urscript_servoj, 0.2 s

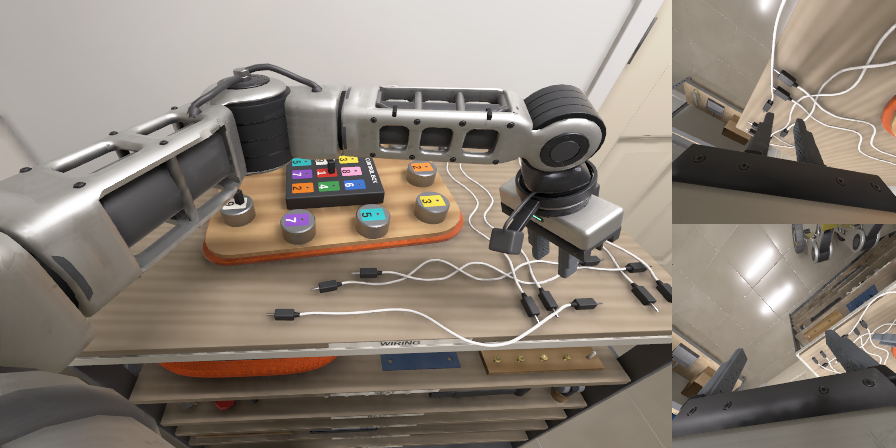R joints -6 115 28 105 -60 101 -154, 343 -381 292, 0 0 -100, 0 100 0, 110. L joints 86 8 -86 84 79 -67 36, 484 -109 106, 21 -39 -90, 67 73 -16, 29. Torso joints 347. Base. Head 26 43. Camera 114 36 425, 65 32 -69, 44 -90 0
servoj([-0.1112, 2.0146, 0.4834, 1.8318, -1.0423, 1.7706, -2.6911]) # right
rq_move(0) # right
servoj([1.4992, 0.1446, -1.5033, 1.4580, 1.3850, -1.1731, 0.6207]) # left
rq_move(188) # left
set_torso([0.347])
set_base([0.000, 0.000, 0.0000])
set_head([0.4544, 0.7592])

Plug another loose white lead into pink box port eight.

servoj([-0.1105, 2.0134, 0.4830, 1.8326, -1.0423, 1.7705, -2.6909]) # right
servoj([1.4862, -0.0119, -1.5458, 1.2982, 1.3384, -1.1546, 0.4715]) # left
